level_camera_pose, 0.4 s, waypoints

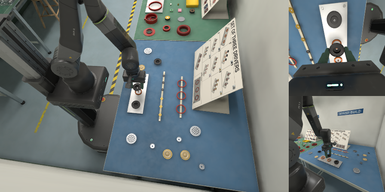R -112 766 477, 0 100 0, -99 0 13, 49. Base. Camera 840, -8 88 47, 100 9 0
R472691369500600500401500513049 B500500500

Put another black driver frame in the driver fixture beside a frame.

R472692369501600500401500513041
